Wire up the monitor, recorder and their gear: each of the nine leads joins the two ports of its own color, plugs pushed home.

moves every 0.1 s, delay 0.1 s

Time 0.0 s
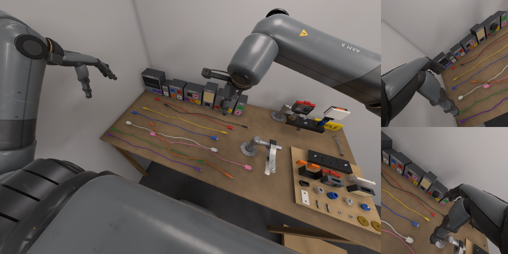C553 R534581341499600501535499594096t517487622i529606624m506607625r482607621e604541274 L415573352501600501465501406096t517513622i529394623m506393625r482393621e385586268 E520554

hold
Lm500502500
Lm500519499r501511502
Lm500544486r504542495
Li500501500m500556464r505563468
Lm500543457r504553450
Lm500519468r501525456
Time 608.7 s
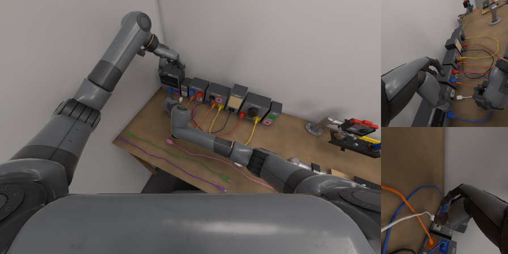C557 R479636373532559575408499540013t525524624i526572625m506535577r488533568e561609281 L479597384505600500403505476024t517482608i526426609m506456575r487460566e418575304 E500558

R513495492501499500500 L501508500501501500500t500489500i499511500
R524490486502498499500 L502515500502502500500t500489500i499512500
R535486480503497499500 L503522500503502500500t500492500i499505500
R543484476504497499500 L504529500503502500500t500501500
R546482474505497499500 L504535499504503500500t501502499i500504498m500500499r500500499
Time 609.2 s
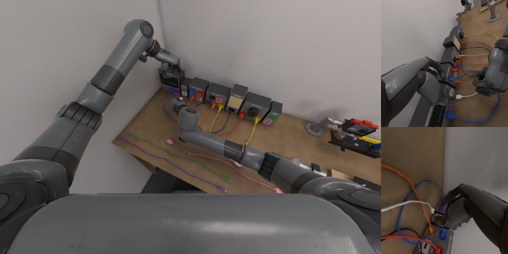C557 R489632367529556577407499536013t525524624i526572625m506535577r488533568e573610276 L480604385505600503403506478008t517471608i525437609m506456575r487460566e418578303 E500558

R546483473505497499500 L503538500504503499500t500503500i500502500m500499500r500500501
R547485473504497498500 L503540500504503499500t500497500
R548486473504497498500 L503540501505504500500t500499500m500500501r500500501
R549488473505498499500 L504540501505504500500t501495498i500505498m500500499r500500498
R549491473505498499500 L503538500504503500500t500499500i500499500m500501500r500500499
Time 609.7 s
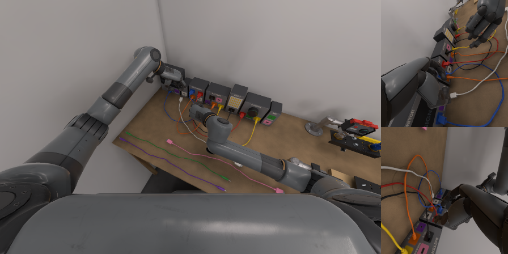C557 R515623353525549584405498530013t525524624i526572625m506535577r488533568e600603258 L482625385506599510401508485007t517471608i525438609m506456575r487460567e420586299 E500558

R549492472505497498500e538465452 L503536499504502500500t500498499i500502499
R548493472505497498500 L502533500504502499500t499500501i500497501m500500501r500500501
R546494473504497499500 L501530500502502499500
R539496478504498499500 L500523501501501500500
R529497483503498499500 L501517501
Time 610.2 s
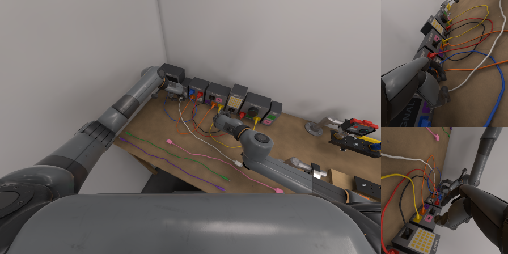C557 R541618338521541589403498524013t525524624i526572625m506535577r488533568e617585230 L483644385508598516401509490005t517469607i525439609m506456575r487460566e424592296 E500558

R518499490502499499500 L500510500501500500500
R509500496 L499504500
hold
hold
hold
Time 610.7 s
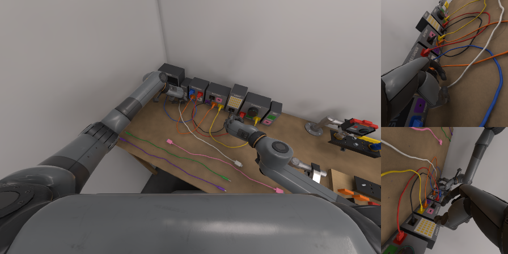C557 R549617333520538590403498522013t525524624i526572625m506535577r488533568e617582217 L483649385508598517401509490005t517469608i525438609m506456575r487460567e425593296 E500558

hold
L500500500
L500503499
L501505499500499500500
L501506499
L501505499500499500500
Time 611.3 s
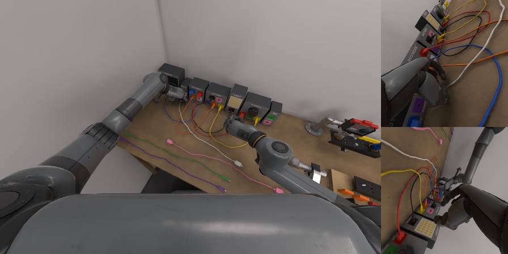C557 R550617333520538590403498522013t525524624i526572625m506535577r488533568e617582217 L484650385507598517401509490005t517469608i525438609m506456575r487460567e425593296 E500558

L500506499
L500506499
L500505500
L500504500
L500503500
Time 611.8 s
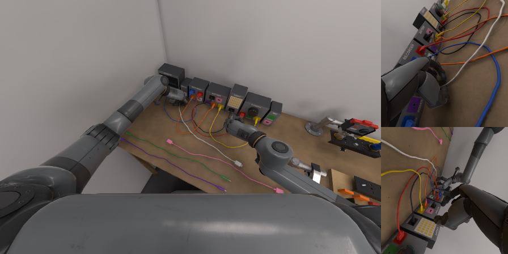C557 R550617333520538590403498522013t525524624i526572625m506535577r488533568e617582217 L484653385507598517401509489005t517469608i525438609m506456575r487460567e426594295 E500558

hold
L500500500
hold
Lt501500500
L500500500
hold
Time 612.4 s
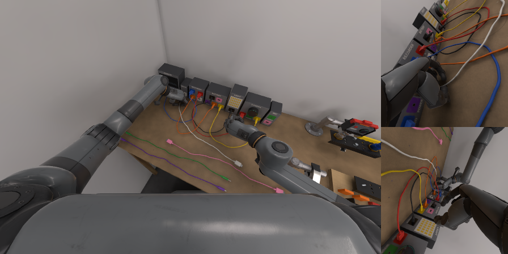C557 R550617333520538590403498522013t525524624i526572625m506535577r488533568e616582217 L484653385507598517401509489005t517469607i525438609m506456575r487460567e426594296 E500558

hold
Lt500495500i500505500
hold
Li500505500
Lt500497500i500505500
Li500505500
Lt500498500i500505500
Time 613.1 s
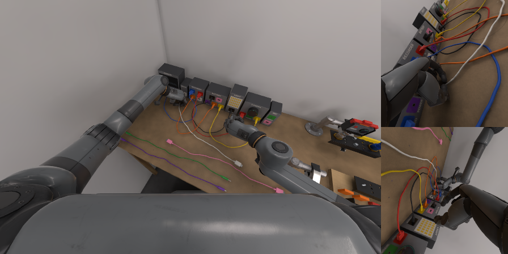C557 R550617333520538590403498522013t525524624i526572625m506535577r488533568e616582217 L484653385507598517401509489000t517464607i525444609m506456575r487460567e426594296 E500558

Lt500497500i500505499
Lt500496500i500505499
Lt500496500i500505499
L500501500t500495500
Lt500498498i500503498m500500499
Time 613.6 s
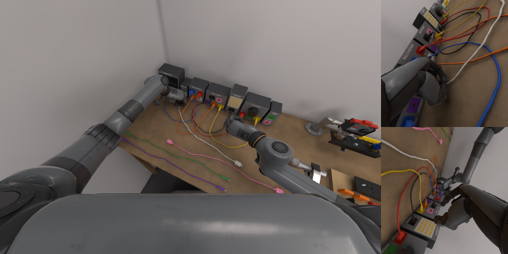C557 R550617333520538590403498522013t525524624i526572625m506535577r488533568e616582217 L484653385507598517401509489000t517462608i524449610m506456575r487460567e426594296 E500558

Lt501495497i500505496m500500497r500500497
hold
Lt500495498m500500497r500500497
Lt501491496i499509495m500500497r500500497
Lt502486493i499513491m500500497r500500497
Lt502484491i499515489m500500497r500500497
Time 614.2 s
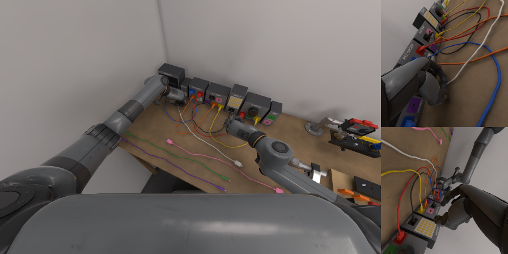C557 R550617333520538590403498522013t525524624i526572625m506535577r488533568e616582217 L484653385507598517401509489000t518462608i524450609m506456571r487459562e426594296 E500558

Lm500500497r500500497
L499500499m500500497
L498499496m500500497r500499497
L496498491m500500497
L494497486m500500497
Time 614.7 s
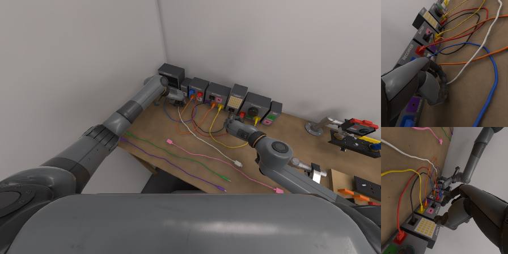C557 R549617333520538590403498522013t525524624i526572625m506535577r488533568e616582217 L483653383507598517401509489000t518461608i524450609m506456566r487459558e425594295 E500558

L493498482t502486493i499513491m500499498r500499499
L492499480t501491495i499509494m500499498
L491500479t501492496i500507495r500499499
L492500479
L493500481
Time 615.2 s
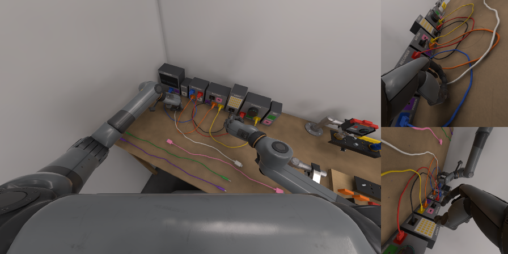C557 R550617333520538590403498522013t525524624i526572625m506535577r488533568e616582217 L479652373507598517401509489000t518461608i524450609m506455563r486457556e417599286 E500558

L494500485
L496500490
L498500496
L499500498499500500500
L500500499
